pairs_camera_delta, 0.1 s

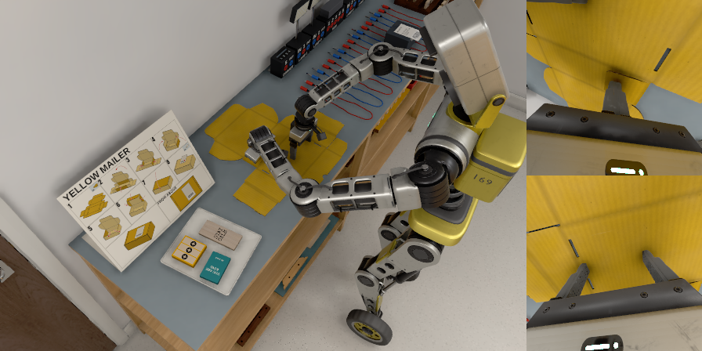R 138 -103 1533, -1 59 81, -59 65 -48, 96. L -14 -82 1505, -3 18 98, -60 78 -16, 0. Base. Camera 1184, 0 -60 -80

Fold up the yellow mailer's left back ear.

R: position x=+5 y=+13 z=+11 rotation rx=-0.8 ry=+0.5 rz=-0.3 grip=+1 | L: position x=-2 y=+0 z=-3 rotation rx=-0.3 ry=+0.1 rz=+0.0 | base forward=+0 left=+0 turn_left=+0.0
